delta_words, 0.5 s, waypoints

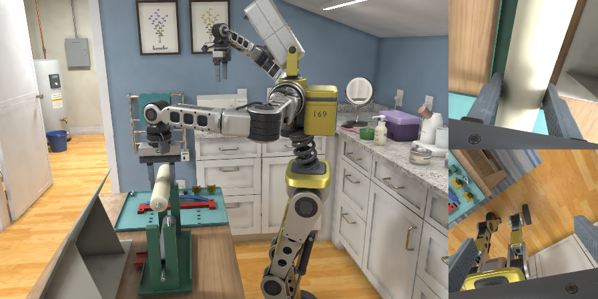R -16 154 1685, 0 100 0, 25 0 97, 110. L -185 383 957, -1 100 0, -100 -1 -8, 44. Base. Camera 635, -1 28 96, 100 2 0

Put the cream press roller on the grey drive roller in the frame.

R right 0 L right 1 down 29 away 1 tipaway 0 close 10 B500500500
